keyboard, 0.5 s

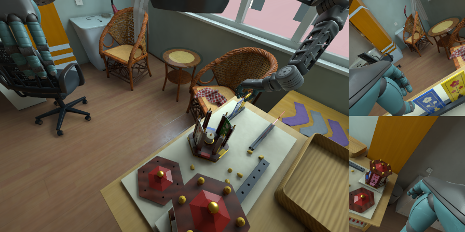R -258 171 315, -1 100 -1, 52 0 -85, 96, tips 15 -12 123, 21 106 124, 4 106 125, -13 107 122. L 382 480 606, -7 100 7, 69 10 -71, 18, tips 15 -30 124, 23 -63 125, 6 -63 125, -10 -40 66. Base. Camera 1438, 5 73 69, 100 -7 0

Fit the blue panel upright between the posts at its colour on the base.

L> d10 f7 w16 i1 e1 j1
